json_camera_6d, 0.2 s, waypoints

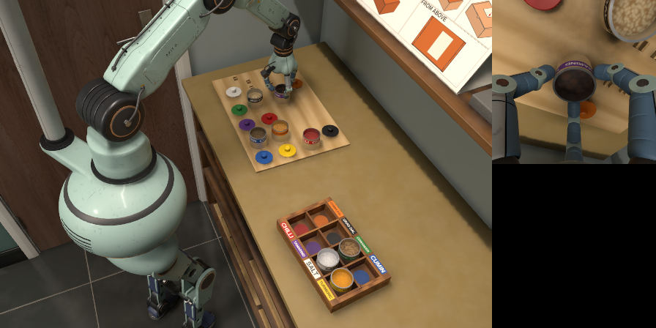R 124 -257 1590, 4 66 75, -28 -72 64, 54, tips 0 -35 146, 31 17 147, -30 17 146. Base. Camera 1090, -4 -66 -75
{"arm": {"position": [0.124, -0.257, 1.590], "rotation": [-0.959, 0.236, -0.157, -0.281, -0.715, 0.640], "gripper": 0.054, "thumb": [0.000, -0.035, 0.146], "index": [0.031, 0.017, 0.147], "middle": [-0.030, 0.017, 0.146]}, "base": [0.000, 0.000, 0.000]}

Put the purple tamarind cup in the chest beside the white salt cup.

{"arm": {"position": [0.125, -0.255, 1.593], "rotation": [-0.959, 0.237, -0.156, -0.281, -0.716, 0.640], "gripper": 0.036, "thumb": [0.000, -0.030, 0.146], "index": [0.027, 0.016, 0.147], "middle": [-0.026, 0.015, 0.146]}, "base": [0.000, 0.000, 0.000]}
